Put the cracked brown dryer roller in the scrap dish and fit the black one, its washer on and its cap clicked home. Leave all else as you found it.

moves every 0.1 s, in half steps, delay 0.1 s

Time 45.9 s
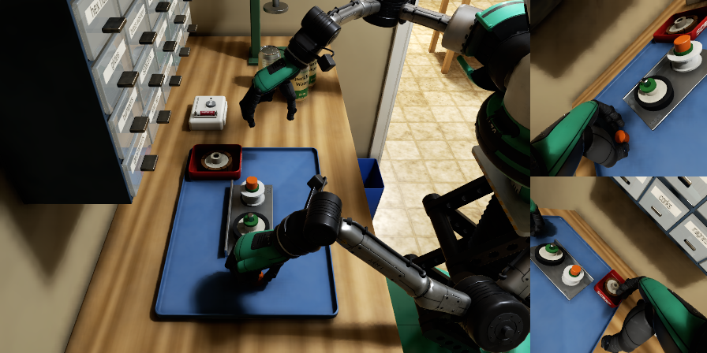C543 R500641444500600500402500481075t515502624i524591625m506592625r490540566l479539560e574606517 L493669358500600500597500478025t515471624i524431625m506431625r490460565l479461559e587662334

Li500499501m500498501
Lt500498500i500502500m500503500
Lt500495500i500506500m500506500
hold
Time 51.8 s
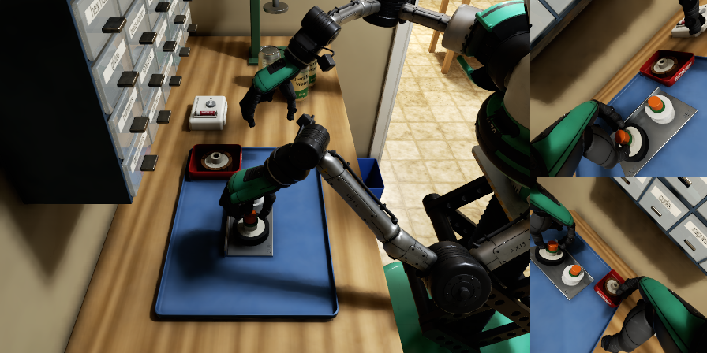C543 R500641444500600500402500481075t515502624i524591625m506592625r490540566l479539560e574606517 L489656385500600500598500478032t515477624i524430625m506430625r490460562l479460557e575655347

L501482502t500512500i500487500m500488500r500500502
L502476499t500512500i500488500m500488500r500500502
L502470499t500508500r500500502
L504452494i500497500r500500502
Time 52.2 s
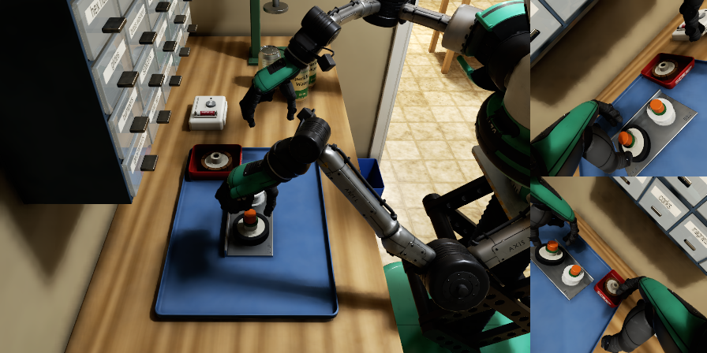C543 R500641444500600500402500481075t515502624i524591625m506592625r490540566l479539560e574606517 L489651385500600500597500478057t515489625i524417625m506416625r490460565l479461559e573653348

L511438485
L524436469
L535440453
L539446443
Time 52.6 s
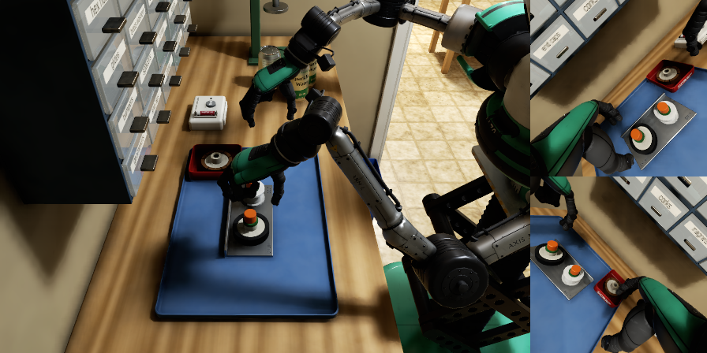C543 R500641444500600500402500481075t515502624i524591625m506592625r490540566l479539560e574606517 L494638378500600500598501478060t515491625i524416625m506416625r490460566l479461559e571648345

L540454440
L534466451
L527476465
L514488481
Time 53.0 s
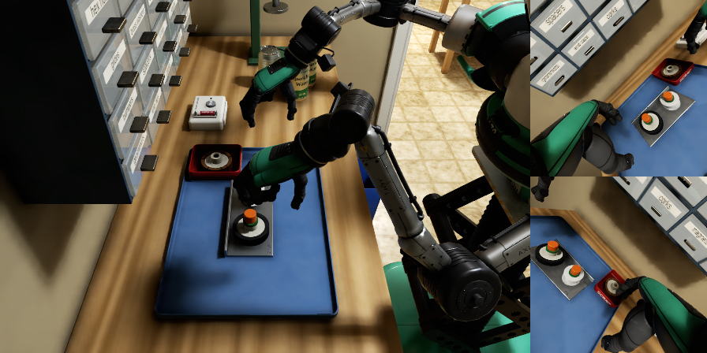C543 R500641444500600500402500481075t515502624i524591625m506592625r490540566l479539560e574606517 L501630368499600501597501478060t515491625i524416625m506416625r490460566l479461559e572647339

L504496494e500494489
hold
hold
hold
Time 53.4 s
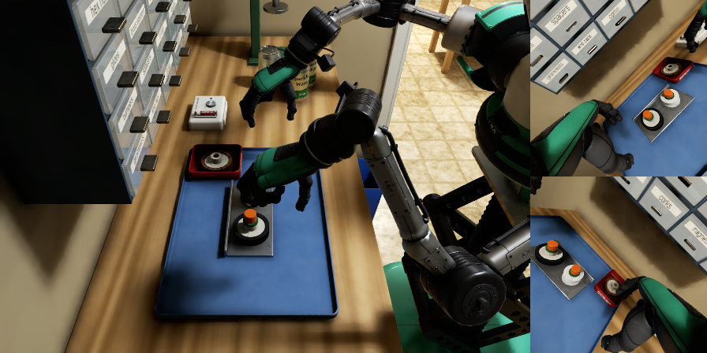C543 R500641444500600500402500481075t515502624i524591625m506592625r490540566l479539560e573606517 L502630367500600500597500478060t515491625i524416625m506416625r490460566l479461559e572646337

hold
hold
hold
hold
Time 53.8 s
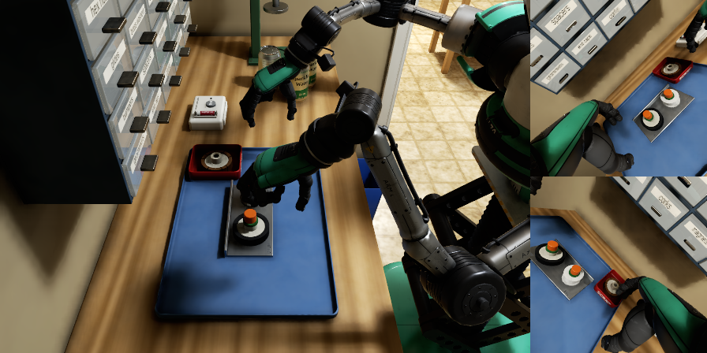C543 R500641444500600500402500481075t515502624i524591625m506592625r490540566l479539560e573606517 L502630367500600500597500478060t515491625i524416625m506416625r490460566l479461559e572646338

hold
hold
hold
hold
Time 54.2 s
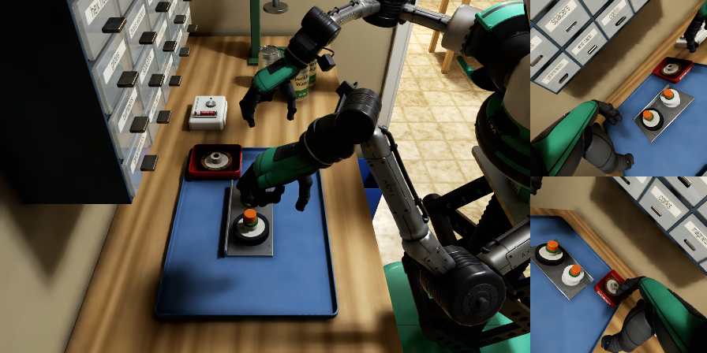C543 R500641444500600500402500481075t515502624i524591625m506592625r490540566l479539560e573606517 L502630367500600500597500478060t515491625i524416625m506416625r490460566l479461559e572646338

done
